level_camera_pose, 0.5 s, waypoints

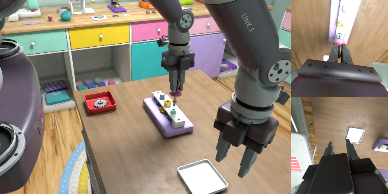R 188 383 360, -1 100 0, -68 -1 74, 42. L 115 429 730, 3 100 -7, 93 -1 38, 14. Base. Camera 594, 1 54 84, 100 -3 0
R547596340499600500432499574042 L529607432503600493593499538014 B500500500

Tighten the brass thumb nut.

L529612433504600493593499538009
